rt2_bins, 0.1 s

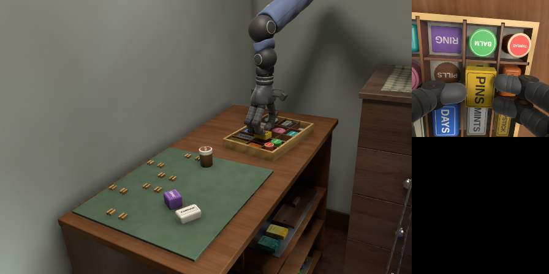R 609 -300 64, 2 7 -100, 33 94 7, 30, tips 0 -27 158, 15 25 160, -15 25 160. Camera 321 902 597, 36 -84 -40, -93 -36 -7

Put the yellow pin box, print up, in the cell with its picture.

0 129 128 125 130 128 128 230 128 128 128 128 128 128 128 128 128
